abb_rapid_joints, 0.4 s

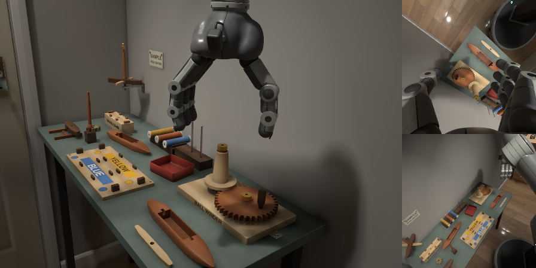R joints 22 51 -67 89 23 87 139, 320 -533 285, 0 1 -100, -16 99 1, 119, tips 0 -75 176, 30 67 178, 0 67 178, -30 67 178. Torso joints 836. Camera -192 -753 454, 84 43 -34, 46 -89 3
MoveAbsJ [22.2,50.9,-66.8,89.1,22.8,86.9,139.1], vmax, fine, tool0;
g_MoveTo 119.2;
Set_thumb [0.0,-75.1,176.4];
Set_index [30.3,67.4,178.1];
Set_middle [0.0,67.4,178.1];
Set_ring [-30.3,67.4,178.1];
Set_torso [835.5];

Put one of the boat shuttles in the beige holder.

MoveAbsJ [20.4,50.8,-63.4,94.2,25.4,79.9,131.3], vmax, fine, tool0;
g_MoveTo 88.5;
Set_thumb [0.0,-61.8,176.3];
Set_index [30.3,47.9,178.0];
Set_middle [0.0,47.9,178.0];
Set_ring [-30.3,47.9,178.0];
